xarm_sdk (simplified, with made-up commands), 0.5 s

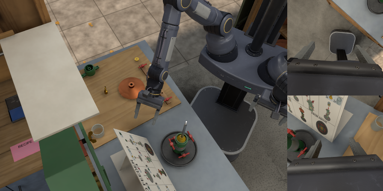R 604 -276 136, 65 11 -75, 16 -99 0, 76. L 413 162 301, 0 0 -100, 0 -100 0, 110. Base. Camera 1114 30 1306, -45 -27 -85, -53 85 0
right.set_servo_cartesian([604.3, -275.9, 135.8, -179.7, -41.1, 8.9])
right.set_gripper_position(591)
left.set_servo_cartesian([412.9, 162.4, 300.7, -180.0, 0.1, 0.0])
left.set_gripper_position(850)
base.move(0.0, 0.0, 0.0)

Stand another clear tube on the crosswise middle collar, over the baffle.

right.set_servo_cartesian([657.0, -387.2, 109.5, -179.6, -40.4, -8.9])
left.set_servo_cartesian([412.9, 162.4, 300.6, -180.0, 0.1, 0.0])
